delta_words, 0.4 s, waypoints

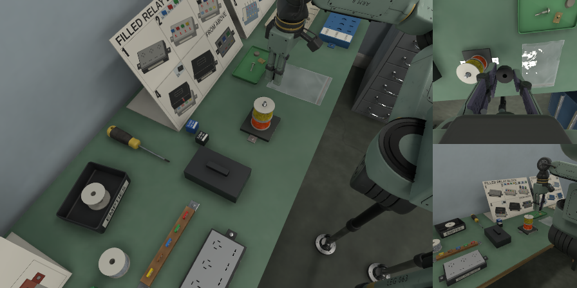R 160 563 576, 0 100 0, 57 0 82, 32. Base. Camera 694, -1 85 53, 100 1 0

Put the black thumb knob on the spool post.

R left 27 up 17 near 61 tipnear 1 ccw 16 close 10 B500500500
